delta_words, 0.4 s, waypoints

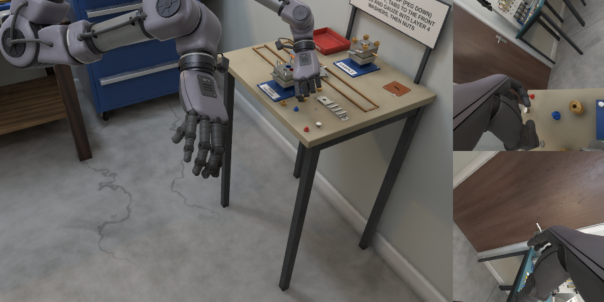R -44 506 565, -36 87 -34, 56 -10 -82, 96, tips 15 -12 123, 26 105 124, 5 106 125, -16 106 122, -40 102 103. L 263 744 1093, 30 94 -16, 23 10 97, 12, tips 16 -28 109, 23 -66 109, 5 -44 74, -11 -40 66, -27 -38 60. Base. Camera 797, 2 66 75, 100 -3 0

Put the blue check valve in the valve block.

R right 0 L close 3t500499499i500505500m500501500r500500501l500501500 B500500500
